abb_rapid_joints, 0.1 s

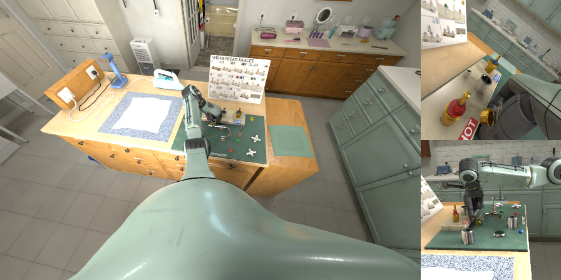R joints 2 45 56 -40 -107 95, 721 -152 53, 1 -5 -100, -29 -96 4, 17, tips 20 32 148, 20 84 150, 8 52 87, -13 48 77. Torso joints 654. Camera 100 -13 762, 55 -10 -83, -18 -98 0
MoveAbsJ [1.6,45.2,55.7,-40.3,-107.1,95.4], vmax, fine, tool0;
g_MoveTo 17.4;
Set_thumb [19.8,31.5,148.5];
Set_index [20.3,83.9,149.8];
Set_middle [8.0,52.2,87.0];
Set_ring [-13.3,48.5,77.2];
Set_torso [654.2];

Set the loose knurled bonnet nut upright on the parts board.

g_MoveTo 2.4;
Set_thumb [20.5,43.3,146.1];
Set_index [21.7,71.7,147.0];
Set_middle [8.0,52.2,83.2];
Set_ring [-13.3,48.5,73.8];
